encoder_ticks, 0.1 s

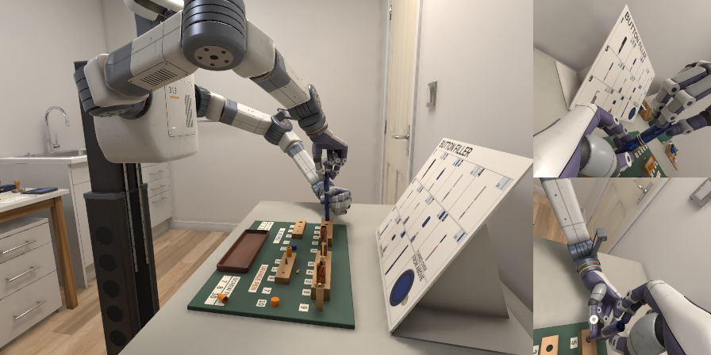R joints 103 24 -113 101 78 -38 33, 541 31 965, 1 -1 -100, 60 80 0, 20, tips 15 29 125, 24 65 126, 6 64 125, -10 41 65, -21 39 59. L joints 68 35 -114 71 36 50 124, 546 36 887, -39 -92 0, -92 39 0, 9, tips 15 -35 125, 23 -59 125, 7 -59 125, -10 -43 56, -22 -41 51. Torso joints 694. Base. Camera 570 -825 1121, -22 96 -18, 97 22 -3
3222,2320,767,3199,2937,1617,2418,20,15,29,125,24,65,126,6,64,125,-10,41,65,-21,39,59,2820,2451,755,2859,2457,2618,3454,9,15,-35,125,23,-59,125,7,-59,125,-10,-43,56,-22,-41,51,694,0,0,2048

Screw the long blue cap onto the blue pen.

3178,2332,817,3141,3136,1613,2053,21,14,29,124,24,64,126,7,64,125,-10,41,65,-21,39,59,2820,2450,755,2858,2457,2619,3455,0,18,-58,116,21,-44,119,6,-50,120,-11,-42,56,-21,-41,52,695,0,0,2048
